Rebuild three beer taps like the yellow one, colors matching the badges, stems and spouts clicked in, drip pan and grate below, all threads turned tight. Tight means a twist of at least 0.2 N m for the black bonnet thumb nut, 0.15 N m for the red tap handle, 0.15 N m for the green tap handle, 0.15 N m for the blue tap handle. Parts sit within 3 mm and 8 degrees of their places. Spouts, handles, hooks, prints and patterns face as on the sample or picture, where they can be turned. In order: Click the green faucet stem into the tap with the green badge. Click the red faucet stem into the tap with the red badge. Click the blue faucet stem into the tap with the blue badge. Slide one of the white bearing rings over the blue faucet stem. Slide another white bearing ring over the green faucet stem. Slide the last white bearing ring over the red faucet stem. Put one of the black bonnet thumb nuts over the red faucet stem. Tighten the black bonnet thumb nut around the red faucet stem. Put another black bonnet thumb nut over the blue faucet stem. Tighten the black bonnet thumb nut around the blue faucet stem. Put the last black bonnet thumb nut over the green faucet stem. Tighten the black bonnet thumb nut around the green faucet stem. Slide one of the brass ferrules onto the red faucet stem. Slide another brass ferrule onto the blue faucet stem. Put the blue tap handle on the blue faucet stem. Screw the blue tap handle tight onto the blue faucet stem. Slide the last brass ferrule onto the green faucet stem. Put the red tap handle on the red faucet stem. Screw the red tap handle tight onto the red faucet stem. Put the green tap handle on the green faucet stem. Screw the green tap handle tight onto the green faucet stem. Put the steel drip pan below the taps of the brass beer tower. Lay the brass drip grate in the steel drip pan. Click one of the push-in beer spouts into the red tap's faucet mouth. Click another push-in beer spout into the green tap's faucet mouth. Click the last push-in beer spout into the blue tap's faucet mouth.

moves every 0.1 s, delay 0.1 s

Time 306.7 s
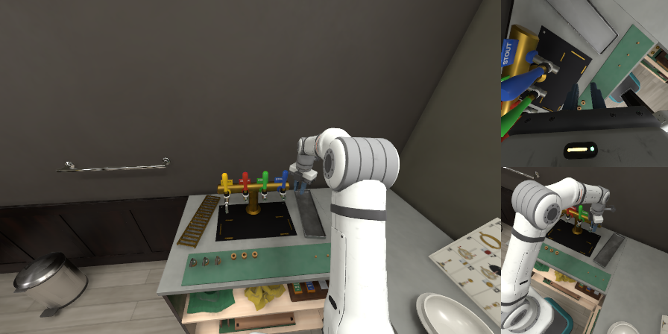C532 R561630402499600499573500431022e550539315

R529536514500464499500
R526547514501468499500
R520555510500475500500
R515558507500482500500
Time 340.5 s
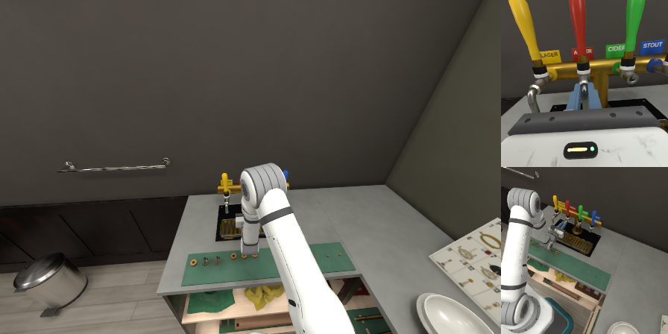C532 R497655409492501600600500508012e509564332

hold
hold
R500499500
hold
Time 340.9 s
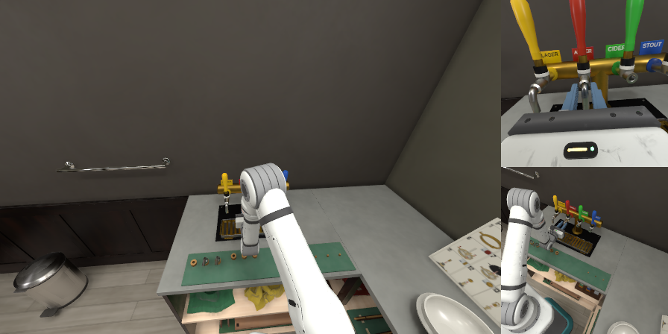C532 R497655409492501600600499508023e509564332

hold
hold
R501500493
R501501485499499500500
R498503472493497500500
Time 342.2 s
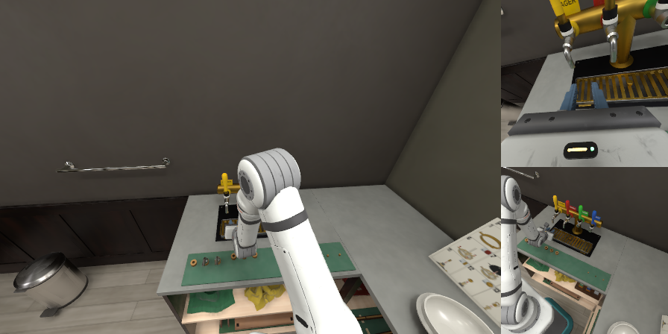C532 R481664385474552581596520519027e510545314

R473513477474496499500
R473512477475496497500
R474513477475497495500
R474512477476497494500
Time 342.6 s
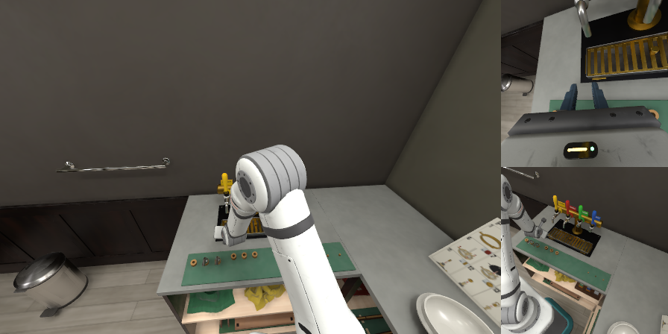C532 R470669375471578555596525516027e510541308

R476511477478497492500
R477511477479497490500
R477511477480498487500
R478510478481498487500
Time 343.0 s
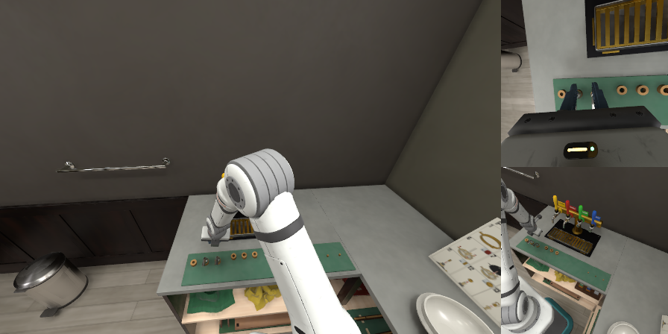C532 R460674366479594526598518512027e504543308

R482508480484499487500
R487506485488499489500
R491504490493499492500
R496502495
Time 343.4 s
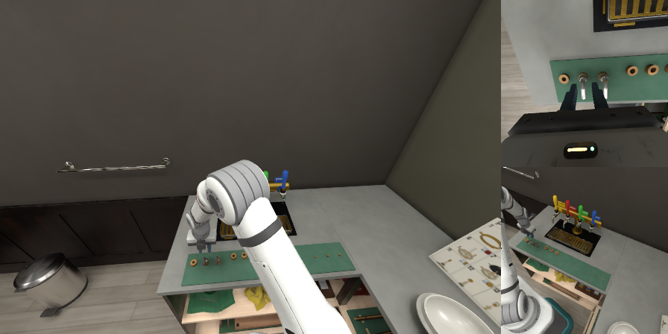C532 R452678358497600503599502511027e495550310

R499500498499500499500
hold
hold
R500507500500501501500
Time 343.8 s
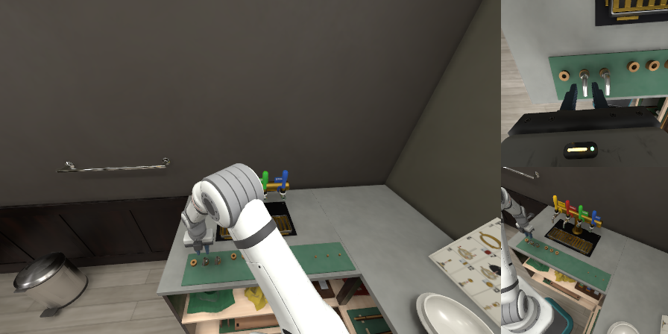C532 R451678357501600500599499511027e493552310

R500514499500502501500
R500522499500502500500
R500525499
R500523500
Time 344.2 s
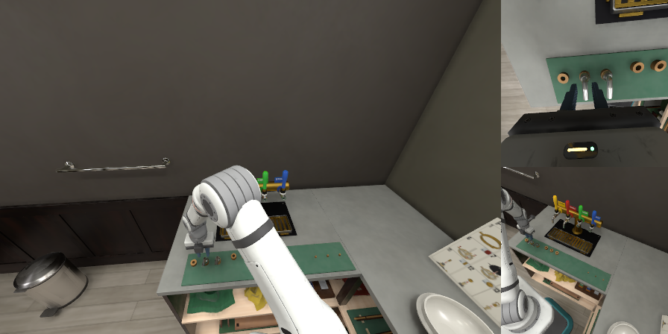C532 R451685356501600500600499509027e490556313

R500517500
R500509500
hold
hold
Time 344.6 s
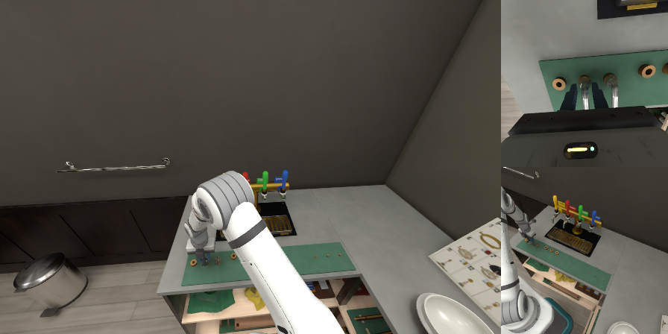C532 R451691356501600500600500509027e489559314

R500500500500500500472
hold
hold
hold
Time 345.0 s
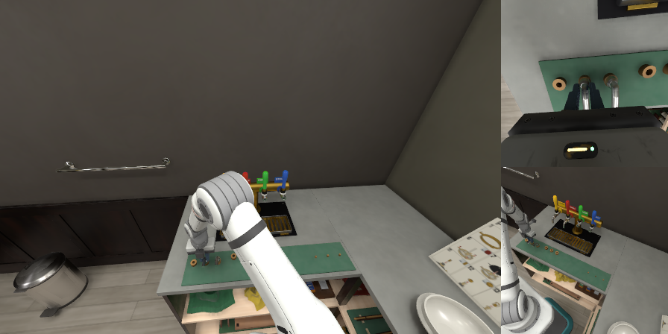C532 R451691356500600500600500509014e489559314

hold
hold
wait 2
R500493500
R501485501
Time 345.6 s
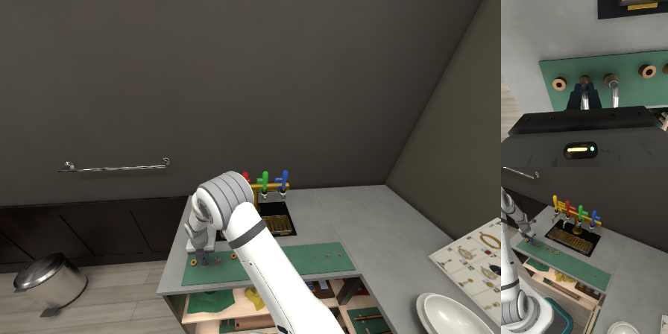C532 R451691356500600500600500509012e489559314

R506473504504500504500
R512466510509501508500
R523471518514501512500
R532481524518501513500
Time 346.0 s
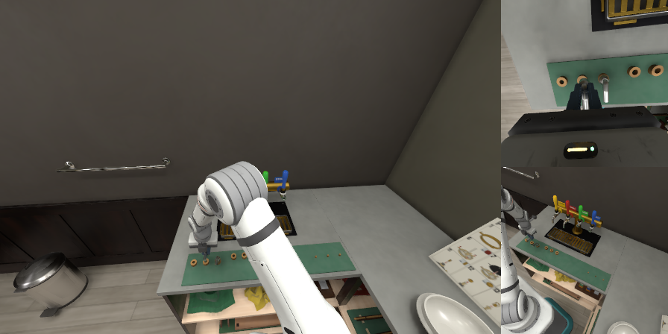C532 R456679361490599512599509509012e498548310

R537487528520501512500
R538487528521501511500
R539487528523501509500
R540487529524502507500
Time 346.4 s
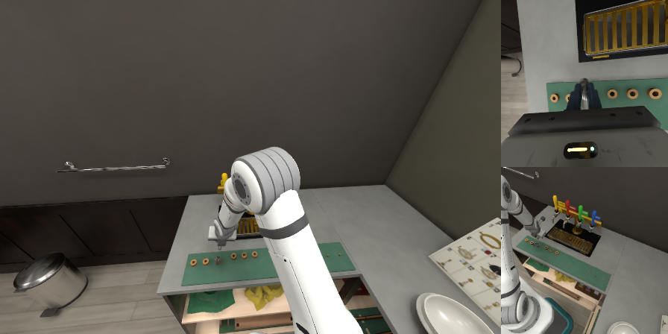C532 R469674371476590537597521512012e508542309

R543486530524503505500
R541485529524503504500
R541485528525504502500
R541486527526505500500
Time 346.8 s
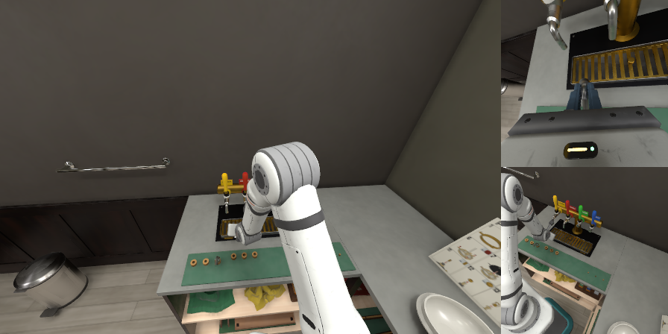C532 R487668383471569566596524517012e517541312

R541486527526505499500
R542484527526505498500
R543484526527506496500
R542484525528507495500
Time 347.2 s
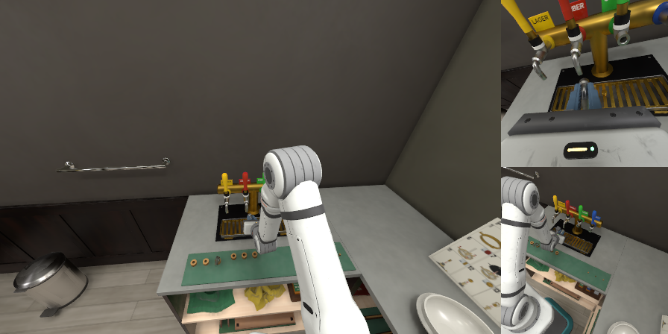C532 R505662394478540589597515517012e522547321

R538485523526508495500
R533486519523507495500
R524490513518505496500
R515493508511503497500
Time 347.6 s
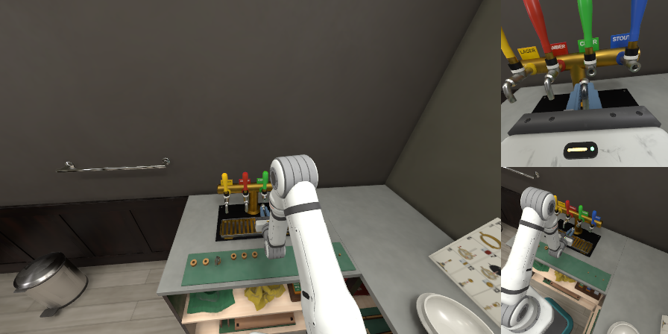C532 R520656403489508599599502511012e527558334

R507497504505502499500
R502498501502501500500
hold
hold
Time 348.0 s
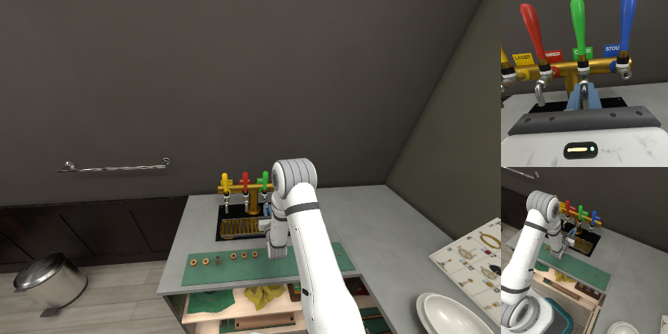C532 R523655405492500600600500508012e529562337

R499500504
R499501508
R499501510
R499500510
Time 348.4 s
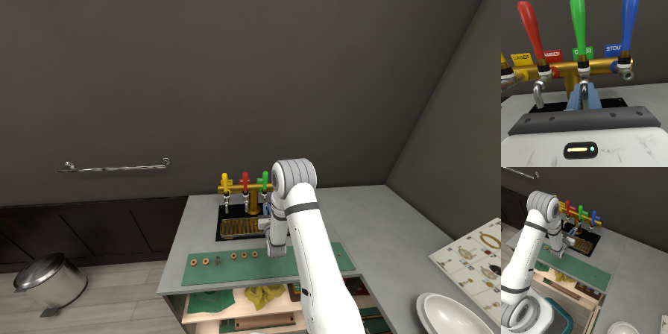C532 R523655407492500600600500508012e529563337

R499499509
R499500508
R499500508
R500499508
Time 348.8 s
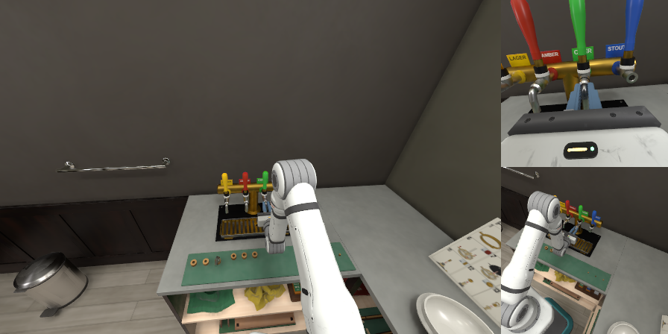C532 R522655411492500600600500508012e529563338

R500499508
R499500510
hold
hold
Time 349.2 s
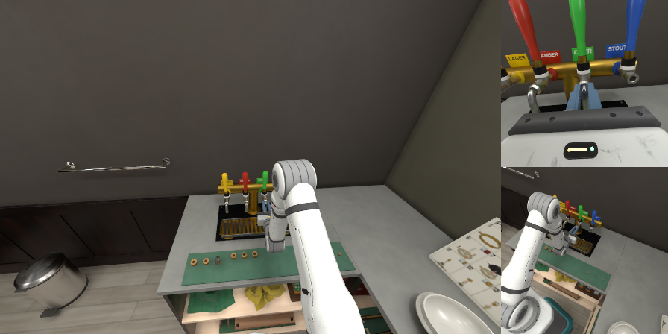C532 R522655413491500600600500509012e529564339

R499500507
R500500504
R500500501
R500500498
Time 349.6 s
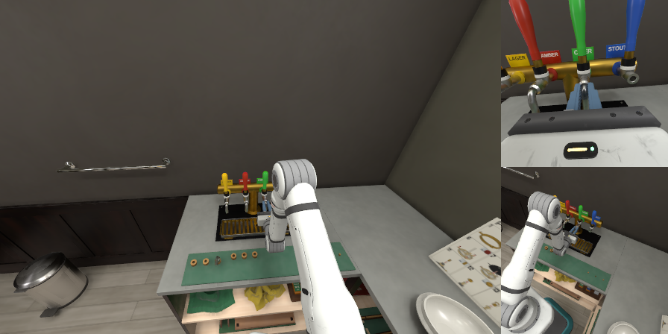C532 R522655412491500600600500509012e529563338

hold
hold
R500500498500500500511
hold
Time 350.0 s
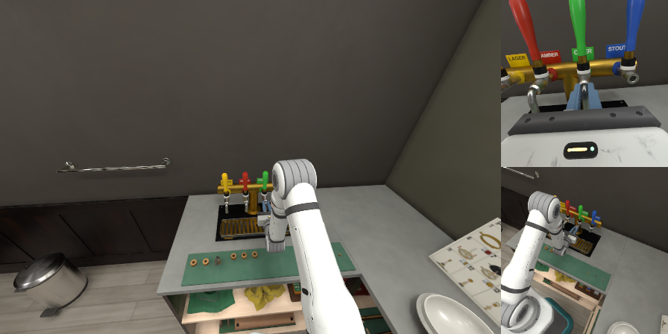C532 R522655411491500600600500509012e529563338

hold
hold
hold
hold
R501500493
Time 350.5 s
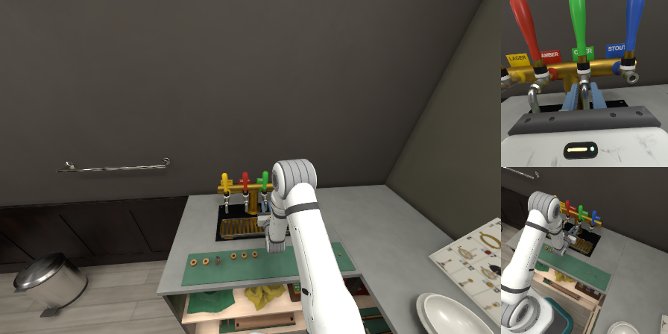C532 R522655411491500600600500509023e529563338

R501500484499500500500
R498502472493499500500
R492506463486497500504
R481510464480495502500
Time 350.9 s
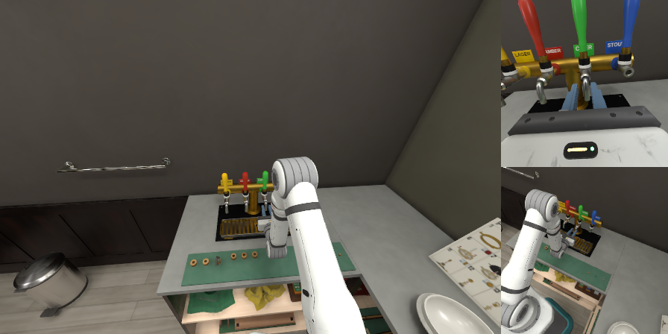C532 R522656402490507599600501510023e529561336

R470513472475494504500
R465515478473494505500
R465515478474494504500
R465514478475495502500
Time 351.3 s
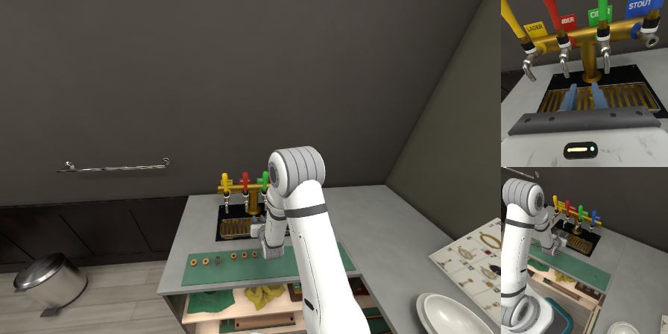C532 R510662391481541589598511516027e525548324

R465513478475495501500
R465513477475496500500
R467514477475496499500
R467513477475496497500
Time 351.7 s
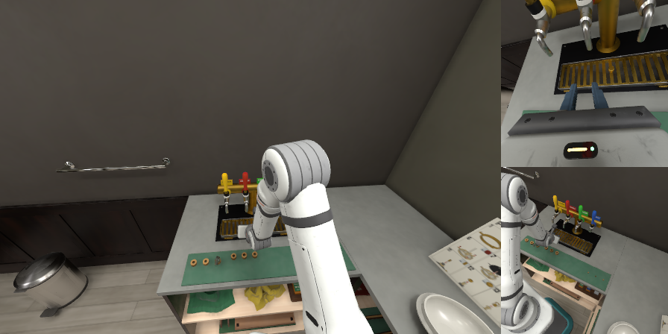C532 R494667381475569568597518517027e521540313

R467513476476497496500
R468512476476498494500
R468512475476497493500
R468512475477497491500
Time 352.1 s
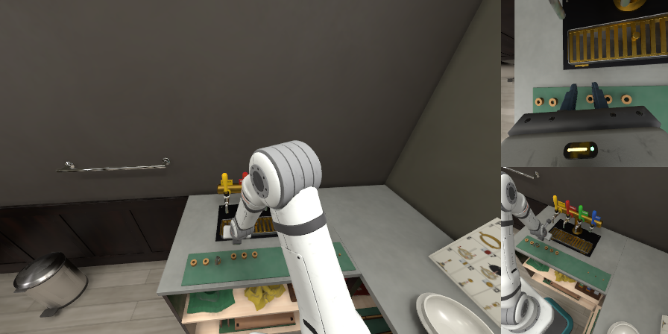C532 R479673370480592535598516514027e514540308

R468511475478498489500
R472509477480499488500
R477508479482499489500
R484506485487499492500
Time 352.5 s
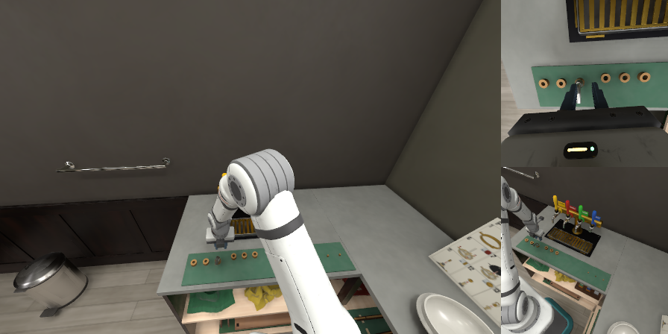C532 R469677361494599510599505513027e506544310

R490503491493499495500
R495501496497499498500
R499500498499500499500
hold
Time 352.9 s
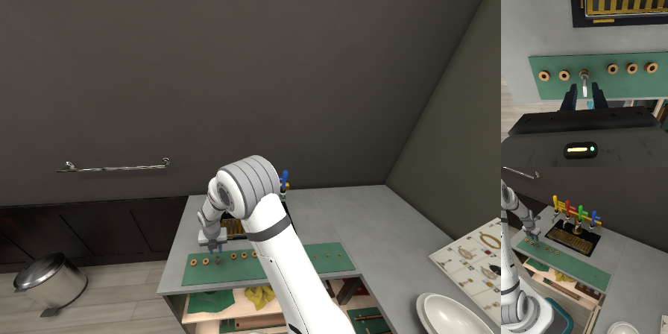C532 R464678358500600500599500514027e500548311

hold
R500507500500503500500
R500514499500505500500
R500522499500504500500
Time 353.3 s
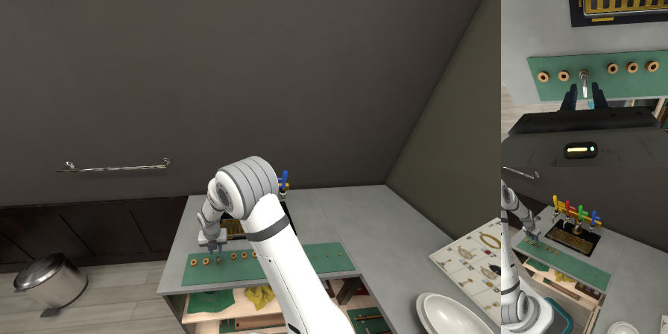C532 R464680358501600500599499511027e500549312

R500524500500502501500
R500523500
R500518500
R500510500
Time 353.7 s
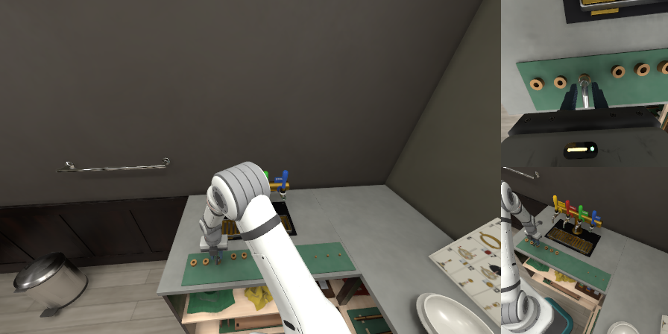C532 R464690357500600499600500508027e497554315

hold
hold
R500499500500500500472
hold
hold
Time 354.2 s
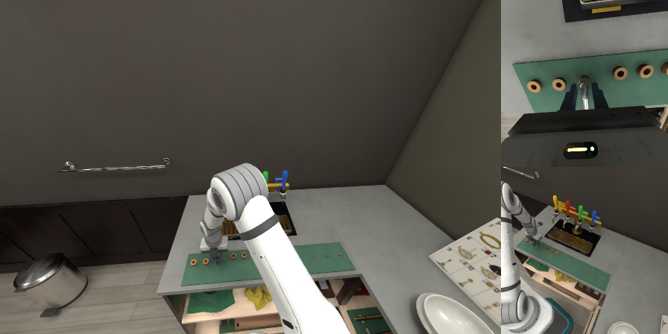C532 R464691357500600499600500508027e496556317

hold
hold
hold
hold
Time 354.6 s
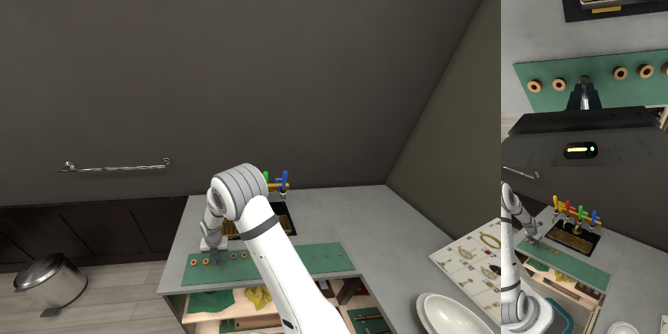C532 R464691357500600499600500508012e496556317

hold
R500493500
R501484501501500500500
R507471505505500503500
R516463511511500507500
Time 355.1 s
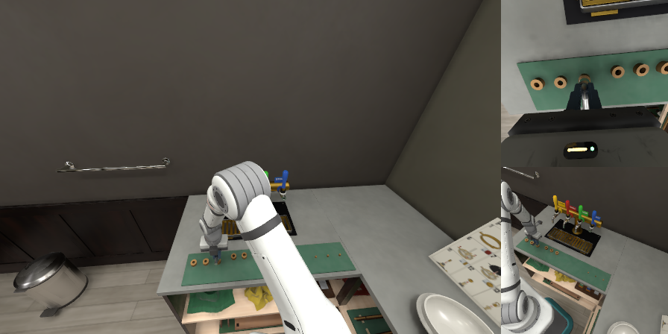C532 R465687358500600501600500508012e497554315

R530467519516500510500
R541475526521500511500
R546480531523500510500
R547480531524500509500
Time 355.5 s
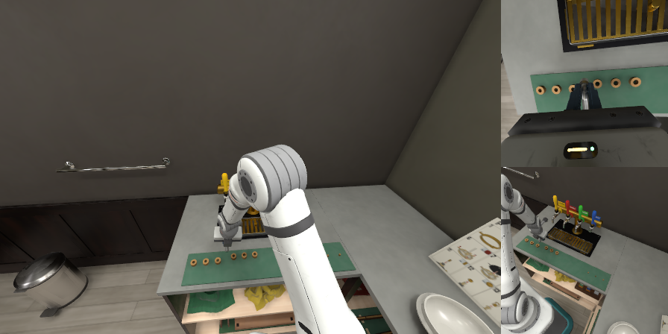C532 R479674367485595526599513510012e511541309

R548479530525501508500
R550477531526502506500
R551477531526503504500
R550478531526503502500
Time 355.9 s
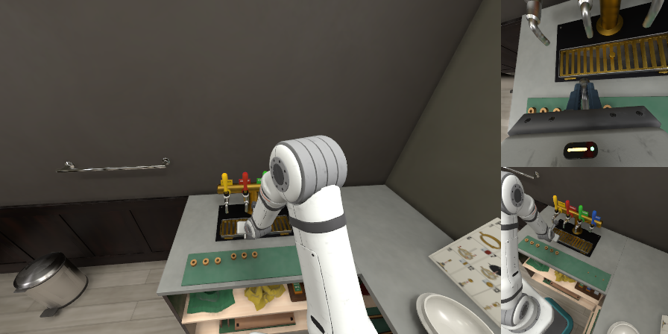C532 R499665380476577558597519515012e524536308

R550478530527504501500
R551477529527505500500
R551476529528505499500
R551476528528505498500
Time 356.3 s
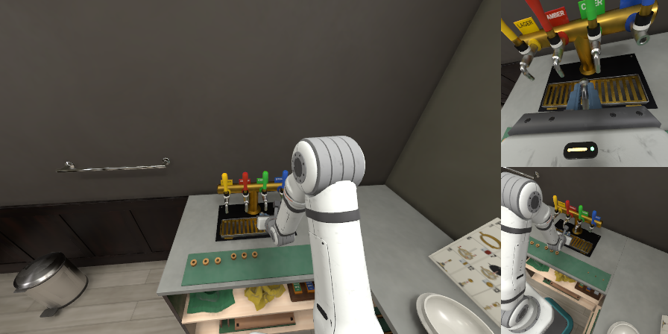C532 R523654394480545587598513516012e537539316

R551477528529506497500
R550481527529507496500
R543497522523506496500
R533514517516505497500
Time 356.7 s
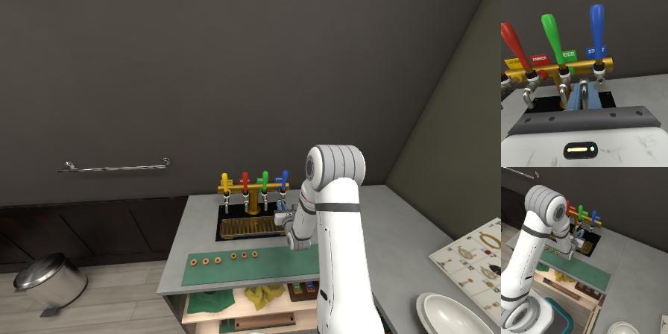C532 R541647404488512599599504512012e546547325

R519521509509503498500
R507518503504501499500
R501510500
hold
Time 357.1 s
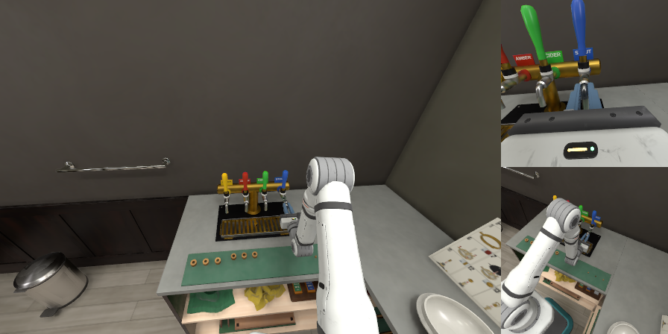C532 R548655407491501600600500509012e552562338

hold
hold
R499500505
R499500511
R499500513
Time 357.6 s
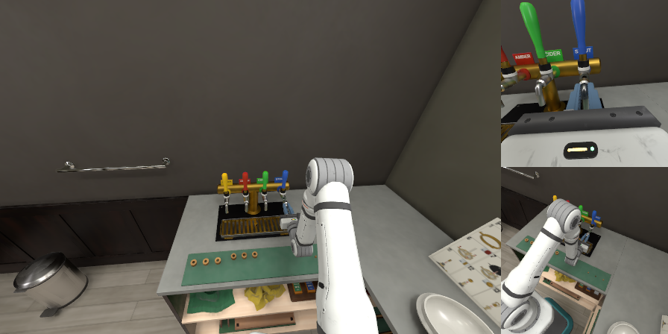C532 R548655408491501600600500509012e552562338

R499500511
R499500510
R499500510
R499499509
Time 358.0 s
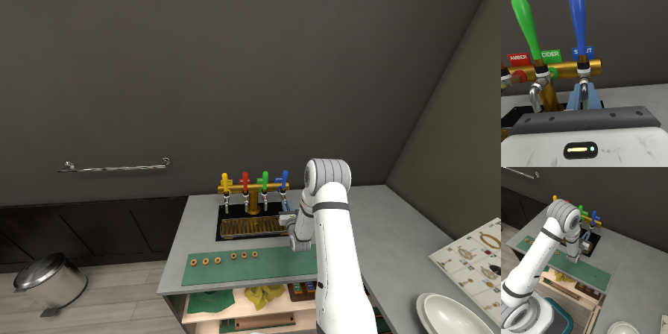C532 R548655413491501600600500509012e551563339

R499500509
R499500510
hold
hold
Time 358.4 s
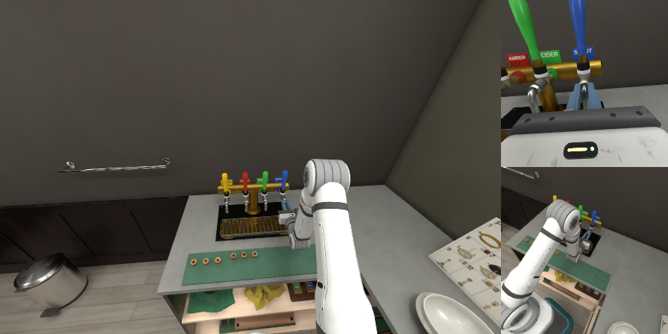C532 R548655415491501600600500509012e551564340

R499500507
R500500504
R500500501
R500500498
hold
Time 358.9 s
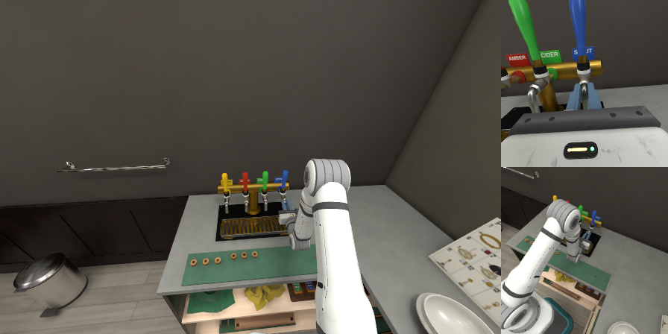C532 R548655414491501600600500509012e551563339

hold
R500499499
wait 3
R500499499500500500511
hold
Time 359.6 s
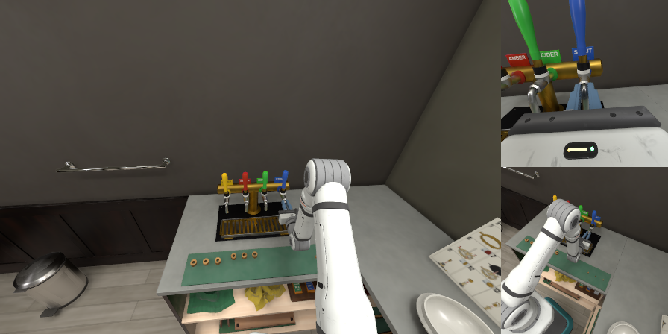C532 R548655414491501600600500509012e551563339

hold
R500500500
hold
hold
R501500492
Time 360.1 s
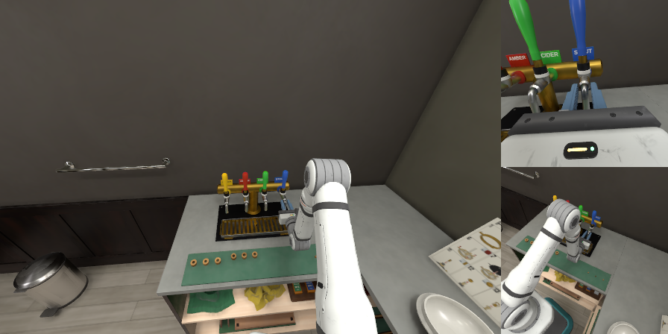C532 R548655414491501600600500509023e551563339

R502500482
R503497468
R504494457500500500527
R504488452
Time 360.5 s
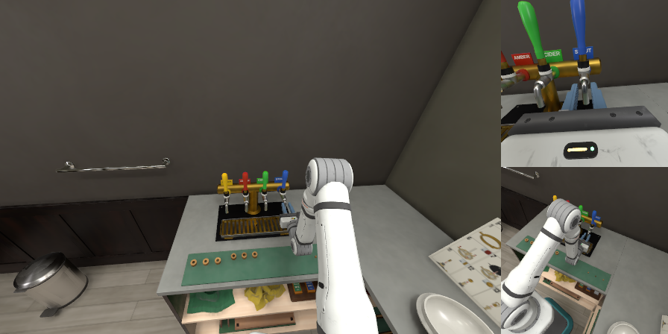C532 R548655406491501600600500509023e552562338

R503483455
R502484466
R501489479500500500500
R501495491
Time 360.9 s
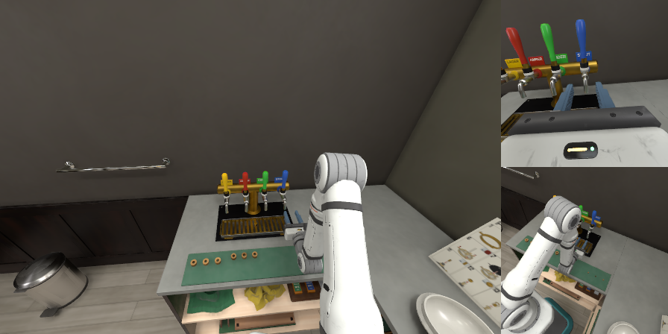C532 R550649388491501600600500509047e555555333

hold
hold
hold
hold
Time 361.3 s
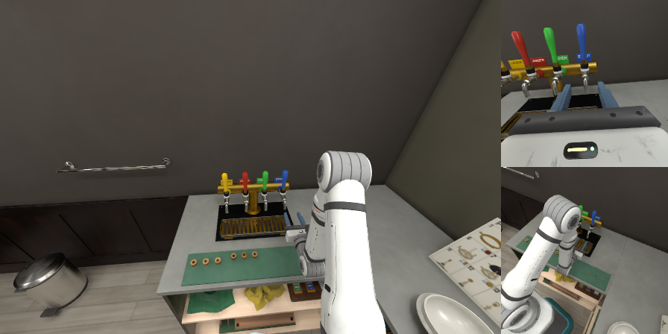C532 R550648386491501600600500509050e555554331

hold
hold
hold
hold
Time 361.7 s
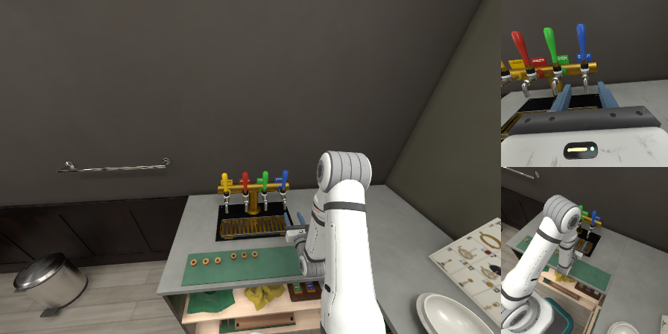C532 R550648386491501600600500509050e555554331

hold
hold
hold
hold
